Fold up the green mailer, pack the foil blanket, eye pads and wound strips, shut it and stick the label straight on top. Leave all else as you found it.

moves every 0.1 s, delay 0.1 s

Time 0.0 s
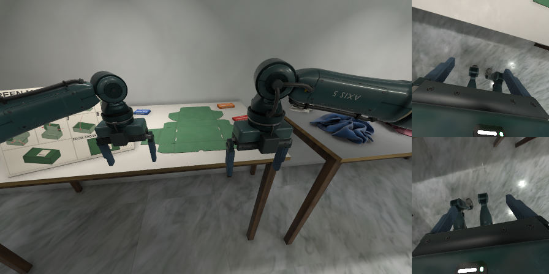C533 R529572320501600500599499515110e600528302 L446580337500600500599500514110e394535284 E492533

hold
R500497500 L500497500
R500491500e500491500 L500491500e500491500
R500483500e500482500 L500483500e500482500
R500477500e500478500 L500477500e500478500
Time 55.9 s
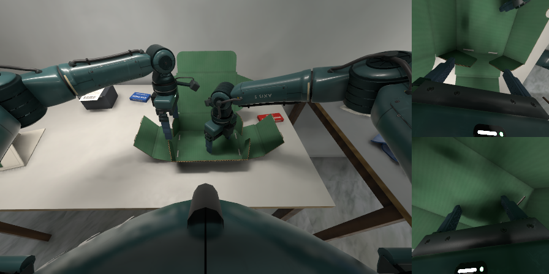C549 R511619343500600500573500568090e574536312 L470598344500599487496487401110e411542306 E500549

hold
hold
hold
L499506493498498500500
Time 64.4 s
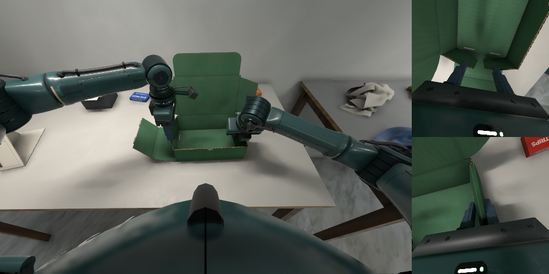C549 R529614351498589545600500504020e596575292 L469601343500600502502502400059e405543303 E500549

R506503504502501500491
R505503503501501499492
R503502503500501499494
R502502503500501500495
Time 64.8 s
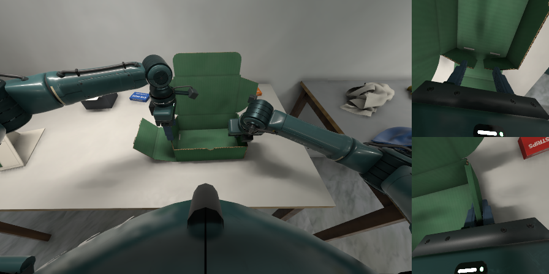C549 R531614351498588547600500505010e598575291 L470601343500600502502502400059e405543303 E500549

R502502503500501500495
R502501503500501499495
hold
R502501503500502500500
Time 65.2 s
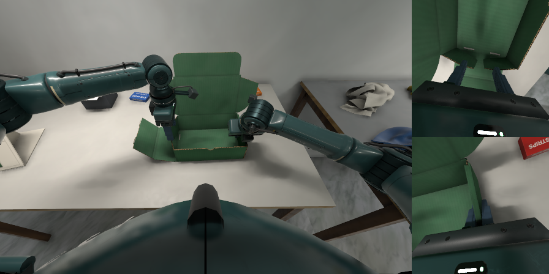C549 R531614351498588547600500505009e598575291 L470601343500600502502502400058e405543303 E500549

hold
hold
R501506503500502500506
R501511503
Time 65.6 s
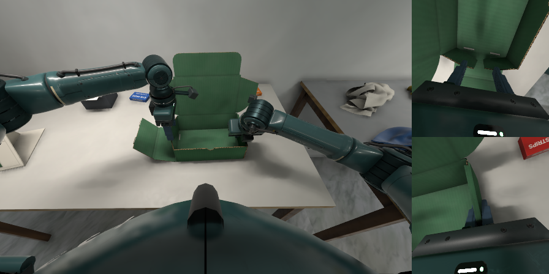C549 R531614351498588547600500505009e598575291 L470601343500600502502502400058e405543303 E500549

R502516503
R503520502e499509494
R505524502
R506526501
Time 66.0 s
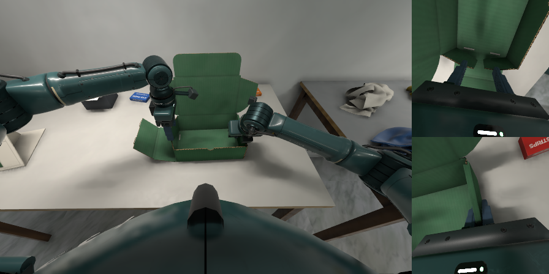C549 R531616352497587548600501505010e598576291 L470602343500600502502502400058e406543304 E500549

R506526501
R506526501
hold
hold
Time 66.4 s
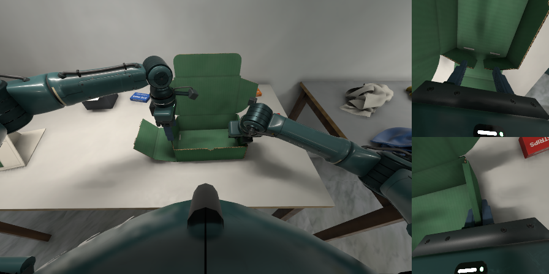C549 R531616352497588548600500505010e598577290 L470602343500600502502502400058e406543304 E500549

hold
hold
R506526502
R506527502
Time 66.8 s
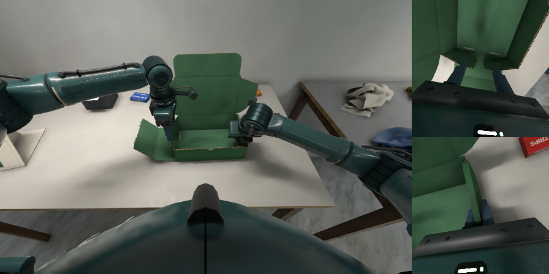C549 R531616352497588548600501504010e598577291 L470602343500600502502502400058e406543304 E500549

hold
R506527502
hold
hold
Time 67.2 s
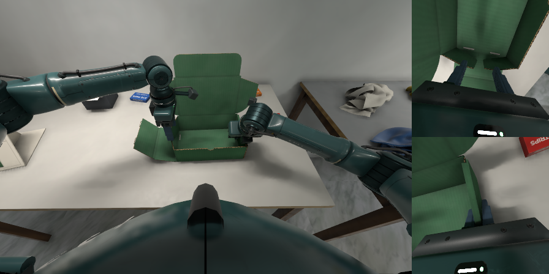C549 R531617352497588547600501504010e598577291 L470602343500600502501502400059e406543304 E500549

hold
L500512501498500500500
hold
hold
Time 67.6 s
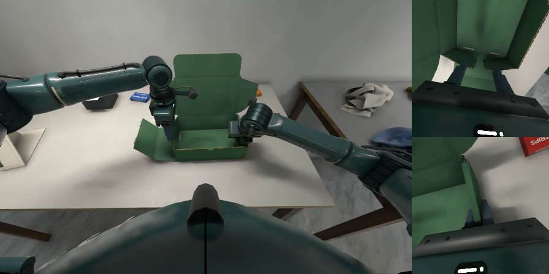C549 R531617352497588547600501504010e598577291 L470602343500600502502502400059e406543304 E500549

hold
hold
hold
hold
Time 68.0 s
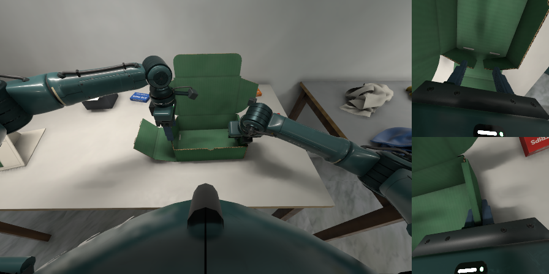C549 R531617352497588547600501504010e598577291 L470602343500600502502502400058e406543304 E500549

hold
hold
hold
hold
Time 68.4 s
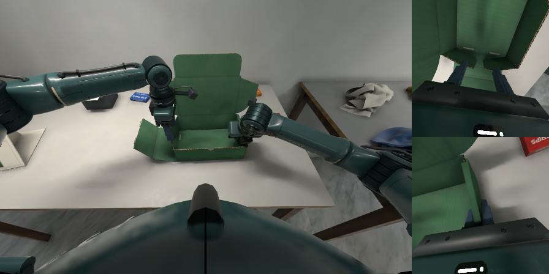C549 R531617351497588547600501504010e598577291 L470602343500600502502502400058e406543304 E500549

R506524502
R505515502
R504506502500501499490
R502498502
R501491503
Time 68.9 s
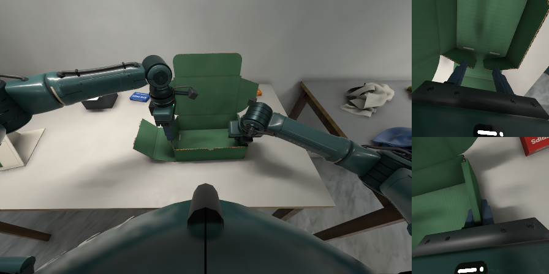C549 R531617351498589546600500504010e598576290 L470601343500600501502501400058e405543303 E500549

R501491503
hold
hold
hold
R500503501501500503506
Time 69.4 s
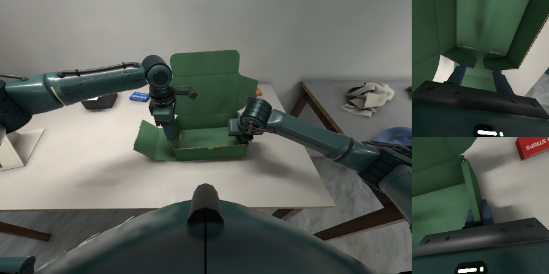C549 R531614351500589546600497504009e597575291 L469602343500600501502501400058e405543303 E500549

R500508501
R501511501
R502511501
R503512501
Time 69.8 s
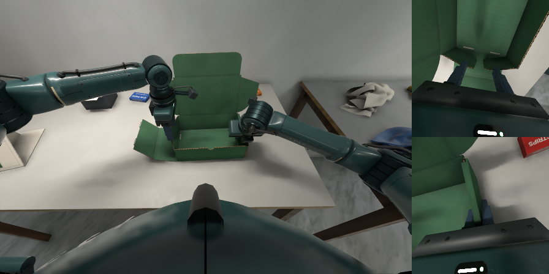C549 R531616351498589546600501504010e598576290 L470602343500600501502501400058e405543303 E500549

R503515501
R504519501
R505523501
R505524501
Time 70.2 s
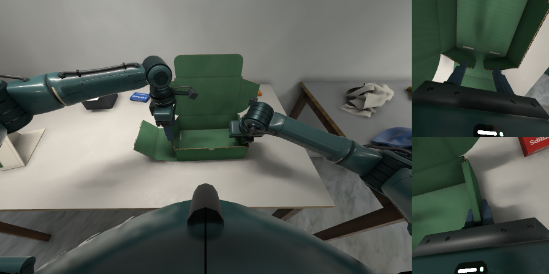C549 R532617351497589546600501505010e599576290 L470602343501600501502501400058e406543304 E500549

hold
hold
hold
hold
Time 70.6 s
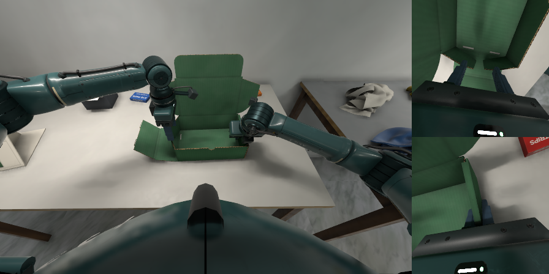C549 R532617352497589546600501504010e599576290 L470602343501600501502501400058e406543304 E500549

hold
R504520503 L513498496499499501500
R504517505501500499500 L526486493499497501497
R503513507501499499500 L527478493499494500500
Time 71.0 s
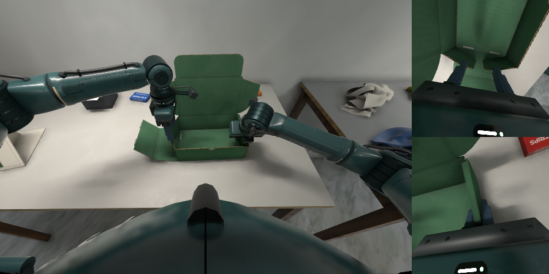C549 R532617351497589546600501505010e599576290 L472601342500600500503500400060e407543304 E500549

R503510508 L516478495499491498500e507487504
R501509505 L504484497499488497500
L495489498498485496500
L490491498498482495500
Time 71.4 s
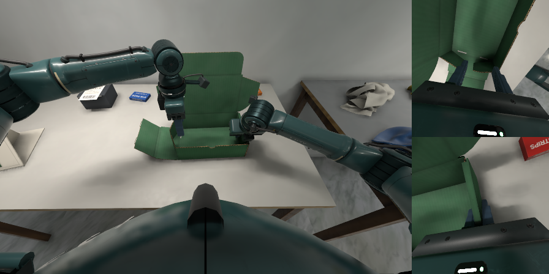C549 R532616353497589546600500506010e598575290 L479592339502600500515499401055e410538306 E500549

L488493498498482495500
L488493498498483495500
L488493499498483495500
L488493499498482495500
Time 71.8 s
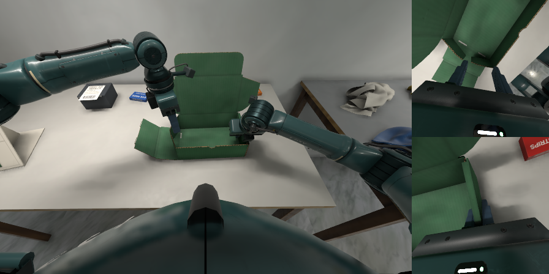C549 R532616353497589546600500506010e599575290 L474588338510600499541495409055e403538302 E500549

L488493499498482496500
L489495499498483496500
L488496500498483495500
L486499500497484494500e482500486
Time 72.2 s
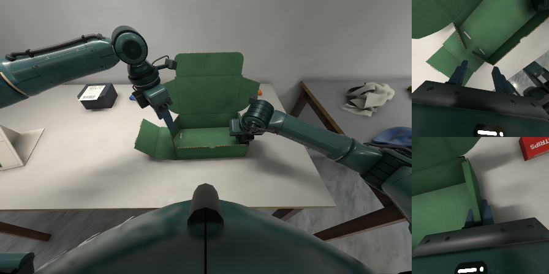C549 R532616353497589546600500506010e598575290 L469584337517599500563489423055e396538297 E500549

L483502500496485493500
L480508501494486492500
L477513502493486490500
L476515504494486490500
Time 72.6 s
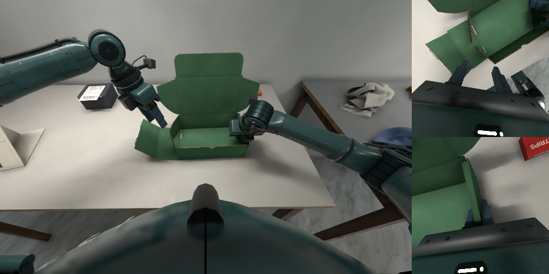C549 R532617353497589546600500506010e598575290 L461585336527596499578478441055e388540290 E500549

L476516504494487490500
L477516504493487490500
L477516504493487490500
L477516504494486490500
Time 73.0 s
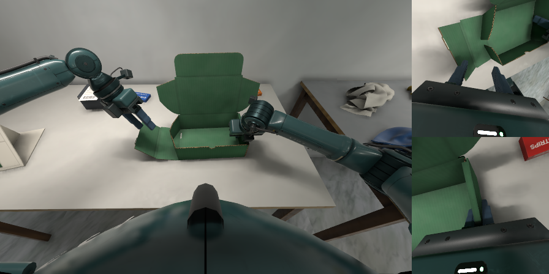C549 R532617353497589546600500506010e599575290 L451592337542591497583460461055e380545281 E500549

L476517504494486490503
L476517504493487490500
L477516504493487489500
L478516505494486490500
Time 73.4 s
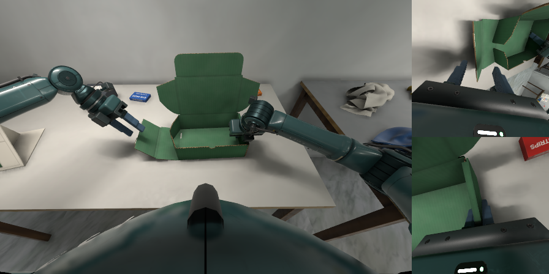C549 R532617353497589546600500506010e598575290 L441598339556583499581445483058e376549273 E500549

L480517505494487491500
L490523504495491496500e499504496
L501527503497494501500
L511517503499497498503
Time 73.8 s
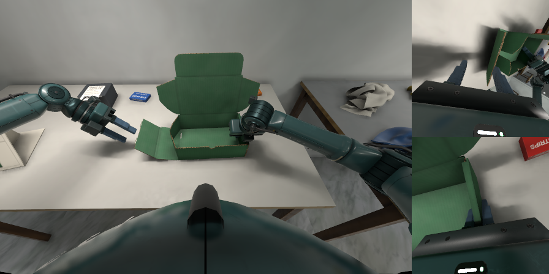C549 R532617353497589546600500506010e599575290 L433606340566575503575434502058e374552268 E500549

L518503502500499493508
L522487502500500497500
L525477502500500504508
L531476503500500501500
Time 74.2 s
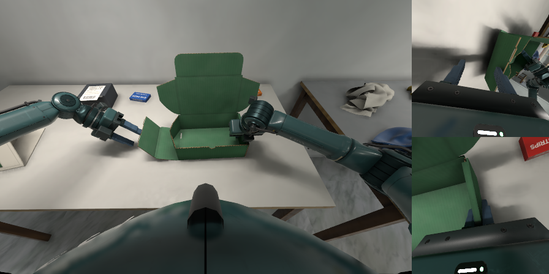C549 R532617353497589546600500506010e599575290 L440608341569573504572431505066e375553270 E500549

L538481503500501495500
L542487503500501494500e509500515
L543493503500500496500
L543498504
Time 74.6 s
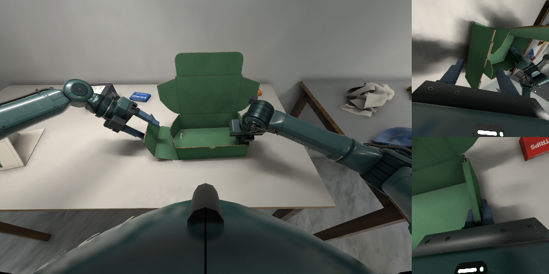C549 R532617353497589546600500506010e599575290 L455599342570571504571429504074e378552276 E500549

L543503503500500500490
L539506503500500503500
L533508502499500506489
L522512500498500510500
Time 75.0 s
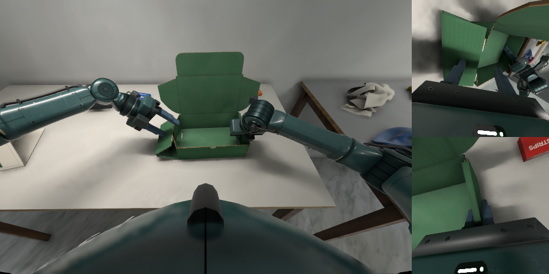C549 R533617353498589546600500505010e599575290 L472599343569572505572431504065e385553284 E500549

L511511500499500514495
L504509501499500517500e516485518
L502509501498500518497e519485519
L501511501498500518500e519487517
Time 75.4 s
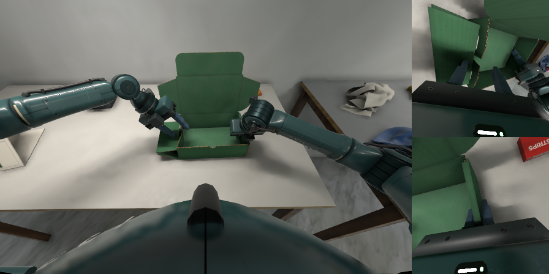C549 R533617353498589546600500506010e599575290 L478602343553585504585447505054e392549293 E500549

L500512501499500518496
L498510500499500518500
L497509501499500518497
L497511502502499517500
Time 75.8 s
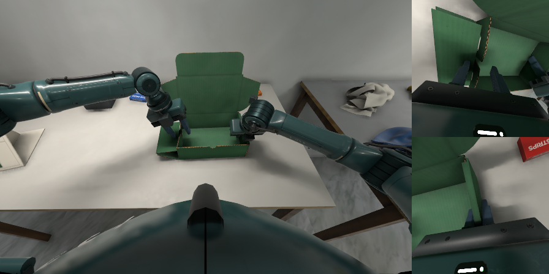C549 R533617353498589546600500506010e598575290 L478606343528596502596472506047e401543300 E500549

L498512504506499516497
L499512506509499513500
L499513508512499510497
L498513508515499506500
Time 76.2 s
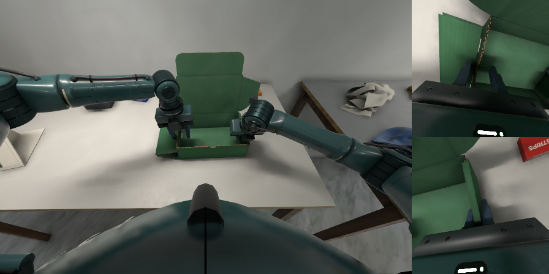C549 R532617353498589546600500505010e598575290 L477610344504599510600495506042e409541305 E500549

L497511509517500503492e498500499
L496508509518500501500e496499498
L496504509518500501485
L494502507513500501500
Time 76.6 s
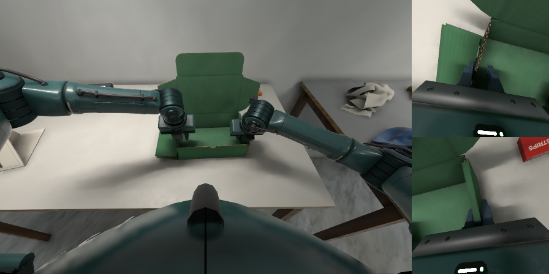C549 R533617353498589546600500505010e598575290 L476614347498594534600500506031e409541305 E500549

L494502504508500500478
L494502503504500500500
L496502501
L496501501500500500500
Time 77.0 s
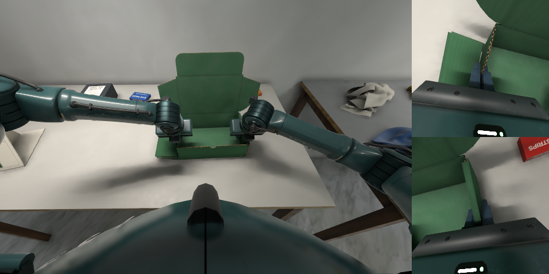C549 R533617353498589546600500506010e598575290 L474615349497588547600500506003e407541304 E500549

hold
R500509500502500500500
hold
hold
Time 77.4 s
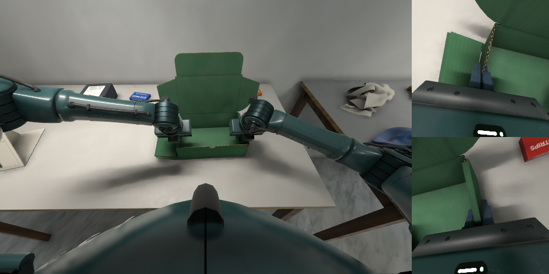C549 R532617353497589545600501506010e598575290 L473615349498588547600500505003e406541303 E500549

L499497502500499500512
L499493502500500500525
L500487502
L500483501500500500526
L500478501
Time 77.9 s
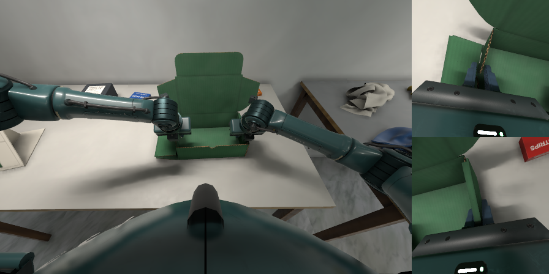C549 R532617353497589545600500506010e599575290 L473611349498588547600500505023e406540303 E500549

L500475500499500500519e497484498
L501473500e498481498
L500474500499500499504
L495478500498501496500
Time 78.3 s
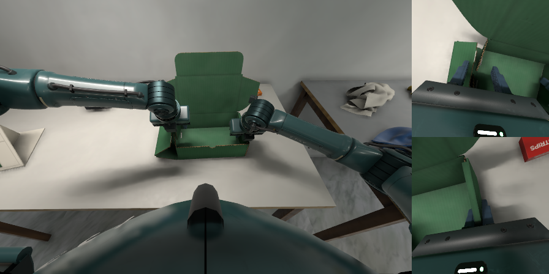C549 R532616353497589545600500506010e599575290 L473600349498588547600500506051e405533302 E500549

L488483498495502494496
L481488496492502491500
L478491495490503488495
L476493495489503486500
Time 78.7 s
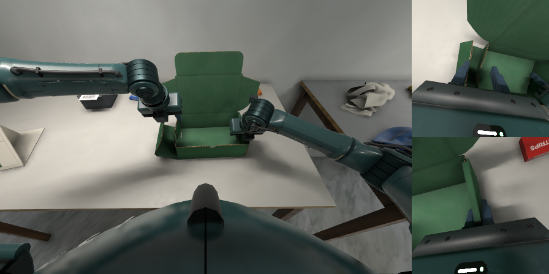C549 R532616353497589545600501506010e598575290 L468592348507591541600491504049e396530296 E500549

L476493495489503486496
L476493494490503487500
L477492494490503487495
L476492494489503487500
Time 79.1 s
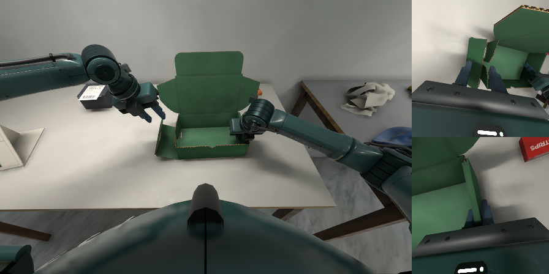C549 R532616353497589545600501506010e599575290 L458588345528593525596471502040e384533285 E500549

L476492494489503487495
L477492494490503488500e489502484
L480493495491503489500
L487496497494502492500
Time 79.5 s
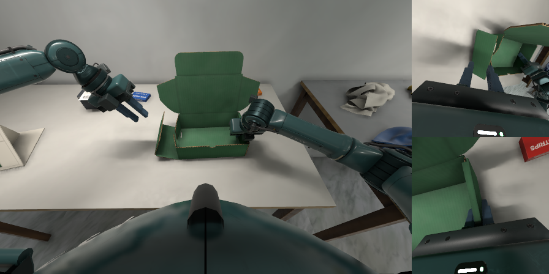C549 R532617353497589545600500506010e599575290 L448585342546588509588453504030e377536277 E500549

L494499499497501496500
hold
hold
hold
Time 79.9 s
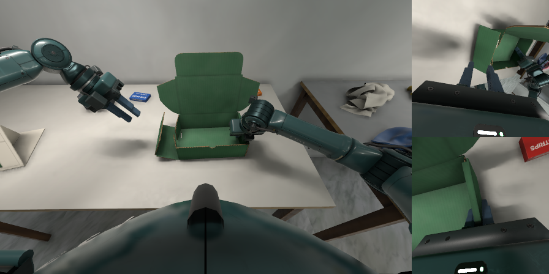C549 R532617353497589545600501506010e599575290 L444583341553585504584447505030e376537275 E500549

hold
hold
L500500500
hold
L500500500
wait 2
R500509500502500500490 L504520502499500499489
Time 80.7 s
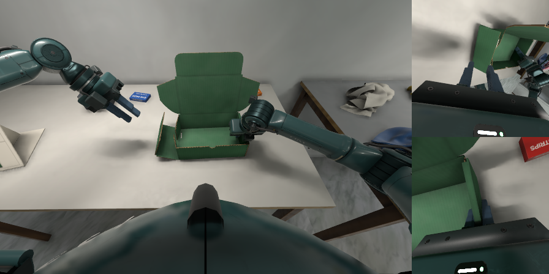C549 R532617353497589545600500506010e599575290 L444583341553585504584447505030e376537274 E500549

L508539504499500498479
L509547505500500498500
L508546505501500498470
L509543504501499497500e505514506
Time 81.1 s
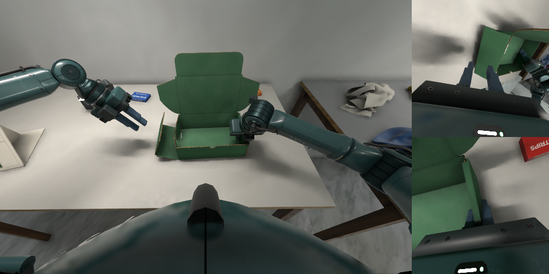C549 R532617353497589545600501506009e599575290 L446596342555583503583445506030e377542276 E500549

L509539503500499497500
L510533502500500497500
L510527502500500497500
L512515502
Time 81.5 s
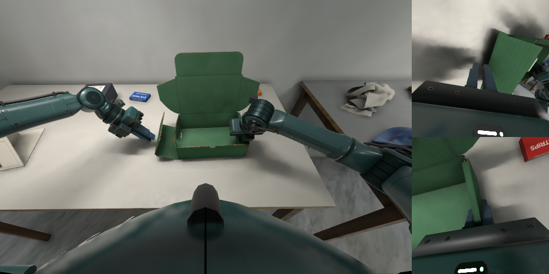C549 R532617353497589545600501506009e599575290 L450613343559581504581441506007e380548279 E500549

L514503502
L514494501501500497500
L512488501501500494513
L513485502500500492500
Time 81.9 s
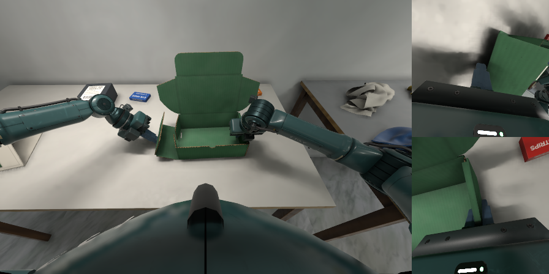C549 R532617353497589545600501506009e598575290 L456616343561579504579438505000e382551282 E500549

L516483502500500492526
L519485502500500493500
L521489502500500494512
R500509500502500499500 L518489502e504496506
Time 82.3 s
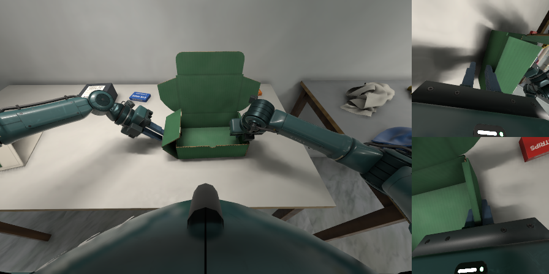C549 R532617353496589545600501506009e599575290 L462609344570572505571430505026e382552282 E500549

L512488501500500499504
L510488501
L511491501500500501507
L514495502500500503500
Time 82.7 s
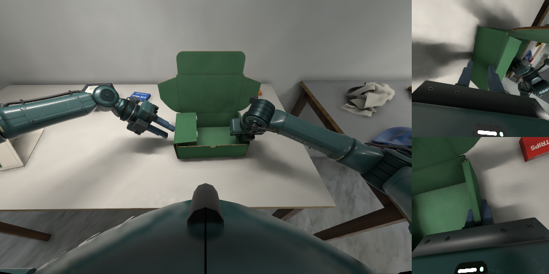C549 R532617353496589545600501506009e599575290 L468604344572570505569428505033e384550284 E500549

L518498501500500504509
L521501500499501509500
L524503499498502514510
L525505499498501517500
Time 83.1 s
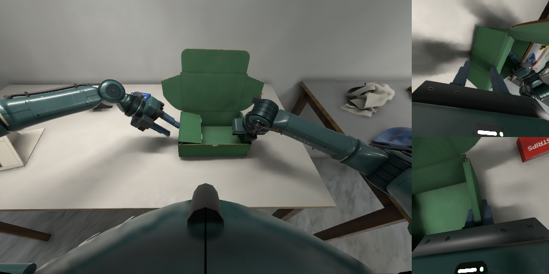C549 R534617353495589545600503506009e601575289 L472602346565576506576435506044e387547288 E500549

L528505498498501516500
L527505497499502509500
L525504496
hold
